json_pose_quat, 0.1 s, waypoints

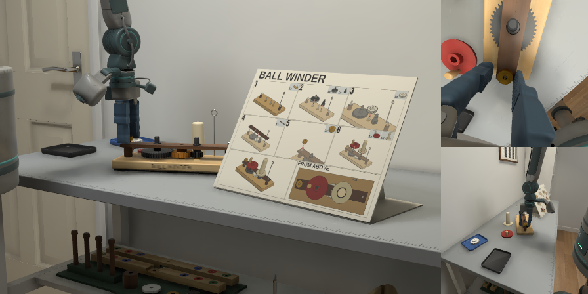R 442 -163 80, 0 0 -100, -97 -23 0, 40. Base. Camera -915 -1293 367, 84 52 -18, 52 -85 -1
{"arm": {"position": [0.442, -0.163, 0.080], "rotation": [0.001, 0.783, -0.622, -0.001], "gripper": 0.040}, "base": [0.000, 0.000, 0.000]}

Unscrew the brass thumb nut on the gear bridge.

{"arm": {"position": [0.443, -0.156, 0.081], "rotation": [0.002, 0.598, -0.801, -0.002]}, "base": [0.001, 0.001, 0.000]}
